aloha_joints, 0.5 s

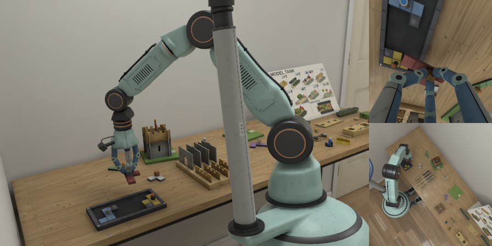R joints -45 25 98 -10 49 59, 347 354 98, 1 -1 -100, 99 -14 1, 12, tips 0 -14 146, 12 6 148, -13 6 148. Torso joints 209. Base. Camera -702 658 607, 85 -43 -31, -46 -88 -5
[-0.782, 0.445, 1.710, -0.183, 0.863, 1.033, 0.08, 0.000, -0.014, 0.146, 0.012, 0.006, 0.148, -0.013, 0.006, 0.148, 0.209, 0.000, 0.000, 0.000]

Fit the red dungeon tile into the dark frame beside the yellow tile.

[-0.804, 0.402, 1.821, -0.197, 0.801, 1.937, 0.00, 0.000, -0.010, 0.144, -0.001, 0.002, 0.141, 0.002, 0.002, 0.140, 0.209, 0.000, 0.000, 0.000]
